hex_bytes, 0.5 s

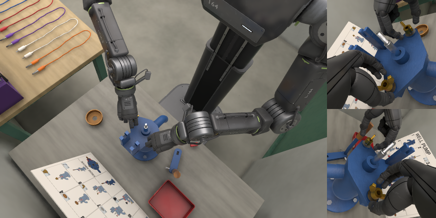R -42 737 269, 0 100 0, 16 0 -99, 34, tips 13 16 105, 20 63 106, 5 62 105, -8 34 56, -18 33 50. L 54 734 179, 0 100 0, 98 0 18, 34, tips 13 -17 105, 20 -63 106, 5 -63 105, -8 -34 56, -18 -33 50. Base. Camera 962, 9 92 38, 100 -9 0

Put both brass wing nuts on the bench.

800800800800800800A867FF7D980180081080180081980180080080080B8007FF803801809800800800BCA8007CD80180082780080082B800800800800800800800800800800
